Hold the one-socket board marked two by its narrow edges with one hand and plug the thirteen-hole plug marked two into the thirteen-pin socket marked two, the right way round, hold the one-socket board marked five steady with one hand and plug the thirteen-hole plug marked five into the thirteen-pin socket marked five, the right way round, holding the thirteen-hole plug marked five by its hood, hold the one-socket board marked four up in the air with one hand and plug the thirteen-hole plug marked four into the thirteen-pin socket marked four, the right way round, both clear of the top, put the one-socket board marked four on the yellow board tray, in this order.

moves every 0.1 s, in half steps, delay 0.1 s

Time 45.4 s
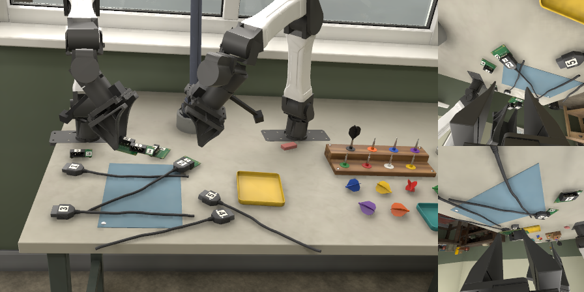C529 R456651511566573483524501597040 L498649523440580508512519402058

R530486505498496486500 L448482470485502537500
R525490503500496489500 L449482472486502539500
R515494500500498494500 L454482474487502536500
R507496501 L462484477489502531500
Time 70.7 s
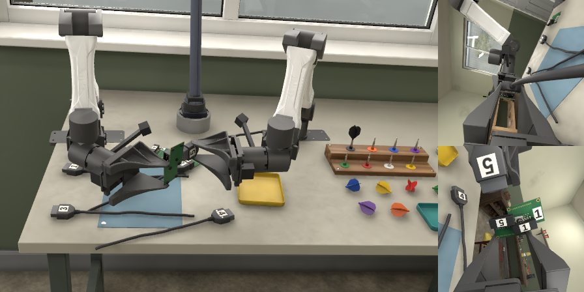C529 R486643469586507450497402482054 L495641492401504486501598521036

hold
hold
hold
R502500499500496500500 L496508486506506498500
R502500499499494498500 L494514474511512495500
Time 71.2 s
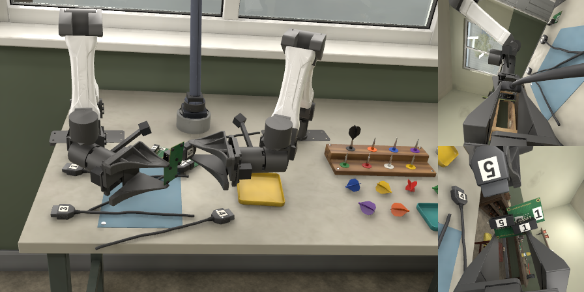C529 R485643469586507450497402482054 L495641491401504486501598521036

R504500498499492498500 L492514471513516495500
R502500499500494500500 L495510472512516497500
R500498500500496500500 L494506476508510499500
R500496500 L492502482
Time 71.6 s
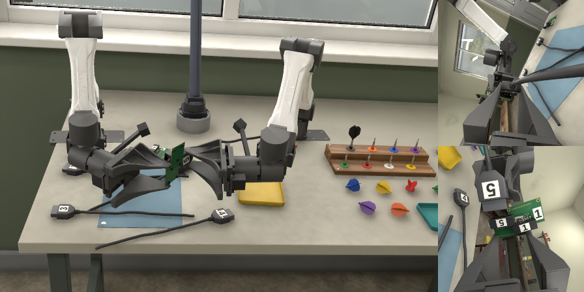C529 R486644469588507454498402482054 L493643486400507497506596528036

R503496503499496498500 L495502483502498499500
R505494507499494498500 L497502482499496498500
hold
L499502487
